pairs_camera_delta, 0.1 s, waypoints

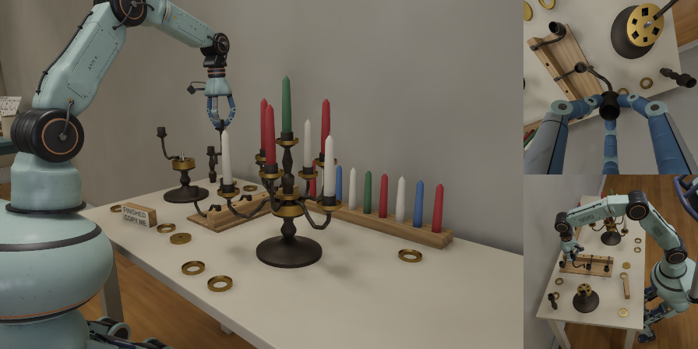R -141 -176 1361, 5 97 23, 19 -24 95, 23, tips 0 -21 146, 17 9 146, -16 9 146. Base. Camera 1172, -3 -96 -26

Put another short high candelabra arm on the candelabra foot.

position x=-33 y=-26 z=+31 rotation rx=+1.3 ry=+21.6 rz=+6.3 grip=-14 thumb thumb_x=+0 thumb_y=+13 thumb_z=-6 index index_x=-16 index_y=-11 index_z=-9 middle middle_x=+15 middle_y=-8 middle_z=-8 | base forward=+0 left=+0 turn_left=+0.0
